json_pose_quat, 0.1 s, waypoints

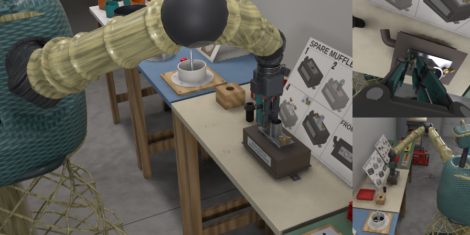R 666 -332 122, 0 0 -100, 0 -100 0, 17. Base. Camera 44 -1318 812, 28 82 -50, 93 -37 -7
{"arm": {"position": [0.666, -0.332, 0.122], "rotation": [0.000, -1.000, 0.001, 0.000], "gripper": 0.017}, "base": [0.000, 0.000, 0.000]}

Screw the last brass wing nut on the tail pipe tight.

{"arm": {"position": [0.665, -0.332, 0.116], "rotation": [0.001, -0.975, 0.224, 0.000], "gripper": 0.000}, "base": [-0.001, 0.000, -0.001]}
